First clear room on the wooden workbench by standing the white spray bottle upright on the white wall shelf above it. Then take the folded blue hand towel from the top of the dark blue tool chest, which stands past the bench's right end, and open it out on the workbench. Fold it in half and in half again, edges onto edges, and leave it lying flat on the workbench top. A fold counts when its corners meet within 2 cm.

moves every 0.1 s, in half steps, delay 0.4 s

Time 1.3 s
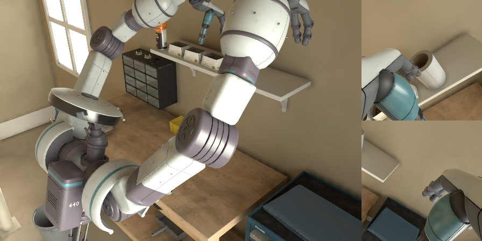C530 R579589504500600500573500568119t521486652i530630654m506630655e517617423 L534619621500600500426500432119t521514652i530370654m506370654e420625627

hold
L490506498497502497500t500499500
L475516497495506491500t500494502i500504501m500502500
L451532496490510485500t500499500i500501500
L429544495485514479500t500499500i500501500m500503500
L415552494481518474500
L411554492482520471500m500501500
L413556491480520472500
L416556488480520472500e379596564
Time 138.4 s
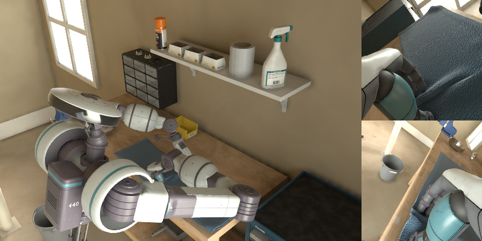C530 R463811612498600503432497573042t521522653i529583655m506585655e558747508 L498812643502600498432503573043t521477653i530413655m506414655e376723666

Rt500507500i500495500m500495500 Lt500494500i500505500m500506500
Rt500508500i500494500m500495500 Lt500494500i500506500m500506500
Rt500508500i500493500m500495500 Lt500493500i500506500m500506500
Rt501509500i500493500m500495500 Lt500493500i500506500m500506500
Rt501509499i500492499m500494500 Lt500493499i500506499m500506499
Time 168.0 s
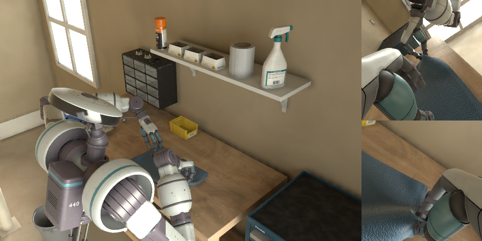C530 R501799605507600506575491565003t521539654i528565655m506559653e503812494 L456784658513598485433520572050t522477653i530407654m506406655e329719656

R499492506492500493500t504533488i501479491m501493496
R499484511488500489500t503526492i501483494m501495498e520480543
R497478518485500484500t502520495i503487496m501497499e512478557
R497474525479500481500t502517496i504489497m500498500e451498573 L500500500
R497470528477500478500t501514497i500491497m500498499e376524582
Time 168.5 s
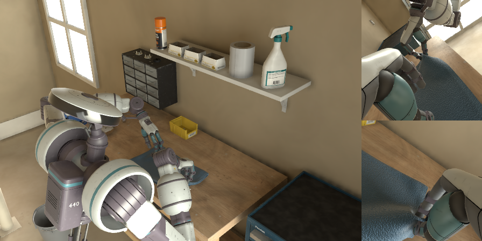C530 R501798605508600504575491565003t520539654i526565655m506559653e504811496 L456784658514598485433520572050t522477653i530407654m506406655e329719656

R494468528474500477500t501512497i499492497m500498499e349526584
R493468526473500476500m500499499e374510576
R498470523478500476500t501511497i500494498e420494560
R500482516483500483500e452494539
R502490509491500489500t502511498i500496499e478496520
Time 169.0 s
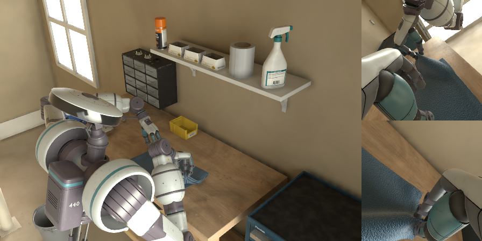C530 R502792610522597489574491567004t520538654i530565655m506560655e495811509 L456784658514598485433520572050t522477653i530407654m506406655e329719656

hold
hold
hold
Rt501509498
hold
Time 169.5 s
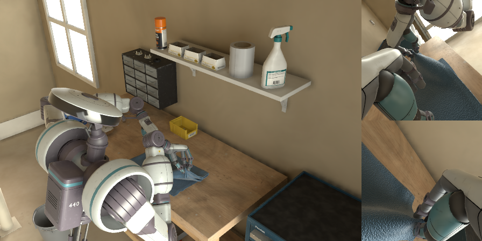C530 R502786614535590475573491568005t520538654i531564655m506561655e475811523 L456784658514598485433521572050t522477653i530407654m506406655e329719656

hold
R500500497
hold
R502500499
hold
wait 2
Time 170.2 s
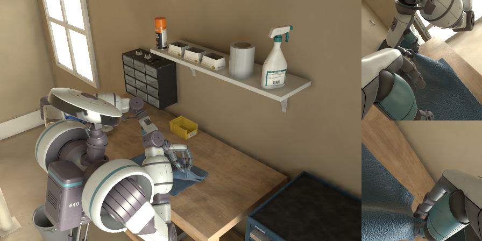C530 R502786613535590475573490568005t520538655i531565656m506561655e475811523 L456784658514598485433521572050t522477653i530407654m506406655e329719656

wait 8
R498498504493500495500e489498509
R495496509488500489500i499495498m500498499e479496519
R488494517481500482500e471492528
R485492520476500476500e470488532
R485490523473500473500t502509498e474484534
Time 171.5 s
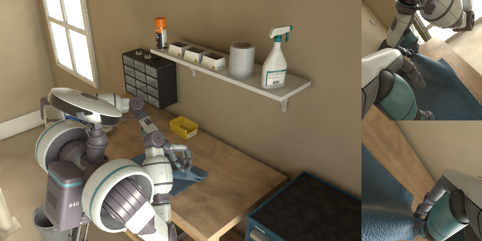C530 R502786613536589474573491568005t520538655i531565656m506561655e475811523 L456784658514598485433520572050t522477653i530407654m506406655e329719656

R485492523473500473500e478484530
R488494517477500478500e486488524
R492492512485500484500t502509498e491490518
R497496505491500492500e496496508
hold
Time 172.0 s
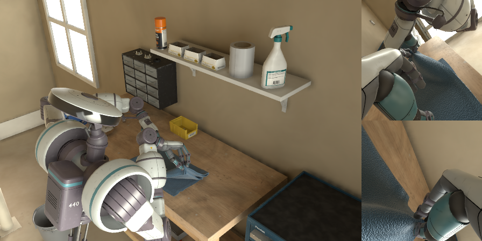C530 R500784617552574457571491570005t519537655i530563655m505561655e468808531 L456784658514598485433520572050t522477653i530407654m506406655e329719656

hold
hold
hold
hold
hold
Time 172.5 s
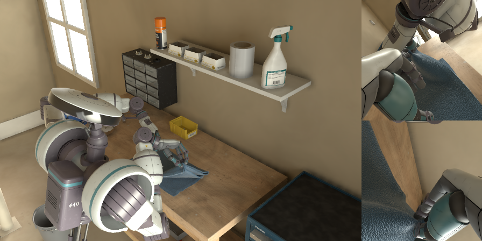C530 R499783619557566451570492570005t519537655i530563655m505561655e467807534 L456784658514598485433521572050t522477653i530407654m506406655e329719656

R500500500t502513497i500495498
Rt503517496i499493497m501496498
Rt503520495i499491497m501495498
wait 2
Ri499503501
hold
Ri500503501
Ri500503501
Ri500503501
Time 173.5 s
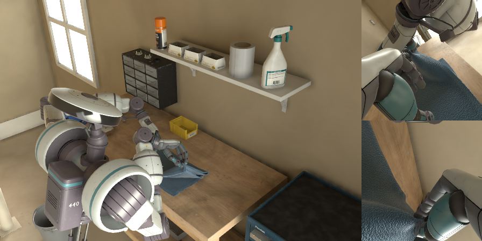C530 R499783619557566451571492570003t519539654i530565656m506560655e467807534 L456784658514598485433521572050t522477653i530407654m506406655e329719656

Ri500503501
Ri500503501
Ri500503500
Ri500503500
Ri500503500
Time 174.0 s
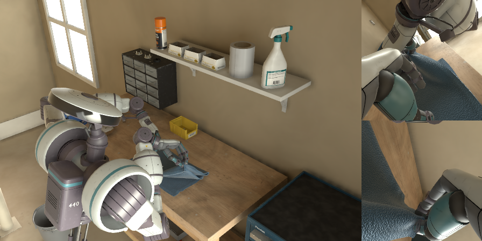C530 R499783619557566451570492570003t521544653i529574658m506561655e467807534 L456784658514598485433521572050t522477653i530407654m506406655e329719656

Ri500503500
Ri500503500
Ri500503500
Ri500503500
Ri500503500
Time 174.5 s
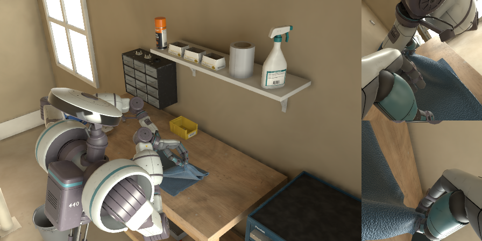C530 R499783619557566451570492570003t523548653i530580658m506561655e467807534 L456784658514598485433521572050t522477653i530407654m506406655e329719656

Ri500503500
Ri500503500
Ri500503500
hold
hold
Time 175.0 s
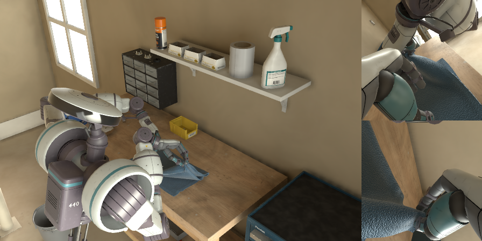C530 R499783619557566451570492570003t524550652i530585658m506561655e467807534 L456784658514598485433521572050t522477653i530407654m506406655e329719656

Ri500499500
hold
hold
hold
hold
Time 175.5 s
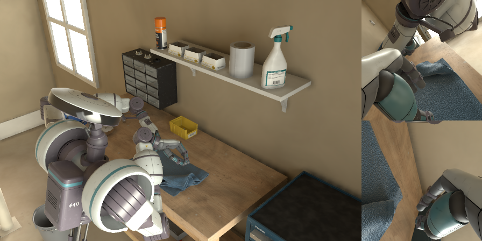C530 R499783619557566451570492570000t523555650i530589658m506558654e467807534 L456784658514598485433521572050t522477653i530407654m506406655e329719656

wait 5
R499500496504494505500t498492503i500482496m500508500e507504492 L497500503t500502500i500498500m500498500
R499500493505488509500t498488503i500485496m500515501e516508485 L493500503t500506500i500494500m500495500
R500498484507480515500t498486502i500493497m500513501e528510475 L488500504501500502500t500508500i500492500m500492500
R499496480509476521500t499487501i500506499m500515501e537512470 L484502505
R500496477512472524500t500488500i500510500m500513500e544512465 L482502507503500500500
R501498479510472525500t500488500i500511500m500513500e545510464 L479502506501500502500
